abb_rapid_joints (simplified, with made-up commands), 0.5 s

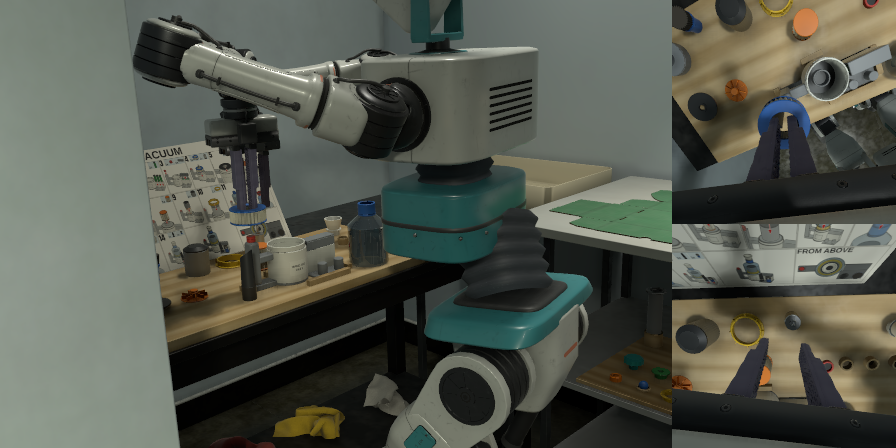R joints 98 4 -99 56 -79 87 -107, 560 -22 145, 0 0 -100, -38 -93 0, 43. L joints 120 42 -110 115 110 -82 39, 396 167 199, 1 1 -100, -48 -88 -1, 11. Torso joints 294. Base. Camera -576 1147 512, 59 -76 -25, -80 -60 -6
T_ROB_R: MoveAbsJ [97.6,4.2,-99.4,56.3,-78.5,87.0,-106.6], v10, fine, tool0;
T_ROB_R: g_MoveTo 42.8;
T_ROB_L: MoveAbsJ [120.0,41.8,-110.1,115.0,109.8,-82.1,38.9], v10, fine, tool0;
T_ROB_L: g_MoveTo 10.9;
Set_torso [293.6];
Set_base [0.0,0.0,0.0];

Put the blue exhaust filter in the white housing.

T_ROB_R: MoveAbsJ [95.0,4.8,-100.6,52.8,-79.9,85.0,-110.7], v80, fine, tool0;
T_ROB_L: MoveAbsJ [115.8,26.0,-109.9,110.7,109.3,-75.0,55.7], v200, fine, tool0;
T_ROB_L: g_MoveTo 13.0;
Set_base [-0.2,0.0,0.0];
